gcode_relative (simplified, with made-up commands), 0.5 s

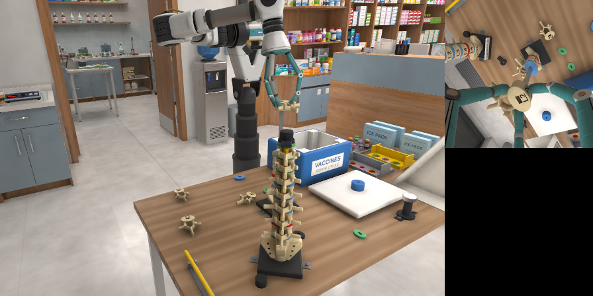R 629 -370 358, 24 -2 -97, -42 90 -12, 35, tips 0 -23 199, 21 12 199, -21 12 200. Base. Camera 1259 -1007 566, -78 52 -36, 56 83 -3

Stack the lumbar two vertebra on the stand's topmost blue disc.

G91 G1 X-0.5 Y0.5 Z-84.8 A0.0 B0.0 C0.0 S19.8
